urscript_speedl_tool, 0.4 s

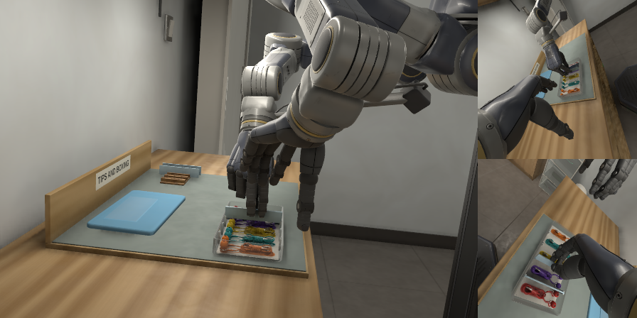R 53 256 794, 3 99 16, -14 17 -98, 0, tips 14 41 124, 24 53 125, 6 54 125, -10 42 56, -22 42 51. L 75 168 578, -6 98 19, 30 20 -93, 96, tips 15 12 123, 21 -106 124, 4 -106 125, -13 -107 122, -28 -104 102. Base. Camera 313, 2 21 98, 100 -8 0

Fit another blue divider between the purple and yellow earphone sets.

speedl(in_tool([-0.003, -0.015, 0.005, -0.50, 0.01, -0.01]), a=5) # right
rq_move(255) # right
set_thumb([0.000, 0.000, 0.000]) # right
set_index([0.000, 0.000, 0.000]) # right
set_middle([0.000, 0.000, 0.000]) # right
set_ring([0.000, 0.000, 0.000]) # right
set_little([0.000, 0.000, 0.000]) # right
speedl(in_tool([0.000, -0.001, 0.000, 0.00, 0.00, 0.00]), a=5) # left
rq_move(0) # left
set_thumb([0.000, 0.000, 0.000]) # left
set_index([0.000, 0.000, 0.000]) # left
set_middle([0.000, 0.000, 0.000]) # left
set_ring([0.000, 0.000, 0.000]) # left
set_little([0.000, 0.000, 0.000]) # left
set_base([0.000, 0.000, 0.000])
